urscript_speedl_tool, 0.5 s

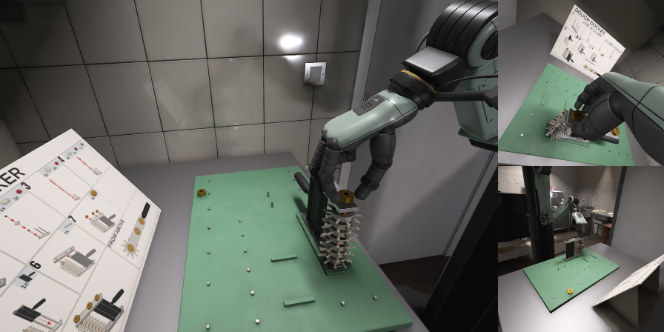R 159 228 337, 0 100 0, -100 0 9, 26, tips 20 33 148, 31 78 149, 8 79 150, -13 51 70. Base. Camera 422, -2 46 89, 100 4 0

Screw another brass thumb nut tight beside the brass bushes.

speedl(in_tool([0.001, 0.000, 0.002, 0.01, -0.01, -1.37]), a=5)
rq_move(195)
set_thumb([0.000, 0.000, 0.000])
set_index([0.000, 0.002, 0.000])
set_middle([0.000, 0.000, 0.000])
set_ring([0.000, -0.005, 0.012])
set_base([0.000, 0.000, 0.000])
